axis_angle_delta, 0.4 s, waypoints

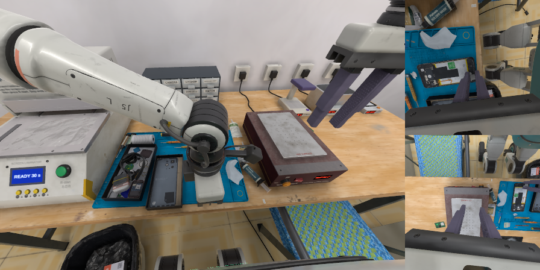R 359 -301 226, 0 0 -100, 13 99 0, 40. L 294 -26 29, 0 0 -100, -100 -3 0, 15. Base. Head -5 46. Camera 150 -7 419, 69 -6 -72, -9 -100 0

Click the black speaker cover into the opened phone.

right position: 0.0 0.0 0.0
left position: 0.0 0.0 -0.4; rotation: -0.67 -0.69 0.28 0.1; gripper: 0.0
